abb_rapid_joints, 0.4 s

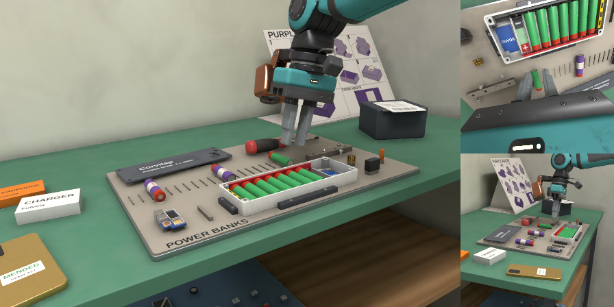R joints 5 -14 118 14 77 -5, 506 17 920, 1 24 -97, 5 97 24, 22. Camera 25 431 1106, 82 -47 -32, -51 -86 -5
MoveAbsJ [4.6,-13.9,118.0,14.0,77.0,-5.0], vmax, fine, tool0;
g_MoveTo 22.1;

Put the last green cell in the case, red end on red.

MoveAbsJ [4.5,-9.8,116.4,14.2,74.2,-5.6], vmax, fine, tool0;
